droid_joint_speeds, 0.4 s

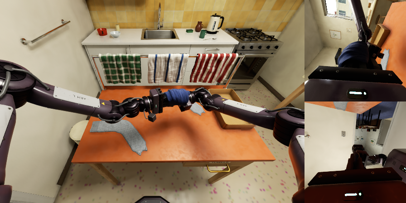R joints 74 39 -106 67 20 79 -109, 537 -61 1071, -31 95 0, -94 -30 -18, 4. L joints 102 25 -140 101 46 -1 -173, 527 -110 1129, 31 -95 -1, -7 -2 -100, 13. Torso joints 792. Base. Head 0 46. Camera 138 -1 1504, 69 0 -72, 0 -100 0

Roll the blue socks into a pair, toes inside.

[-0.04, -0.02, 0.02, -0.04, -0.03, 0.02, 0.03, 0.60, 0.00, 0.00, 0.00, 0.00, 0.00, 0.00, 0.00, 0.88, 0.000, 0.000, 0.000, 0.000, 0.00, 0.00]
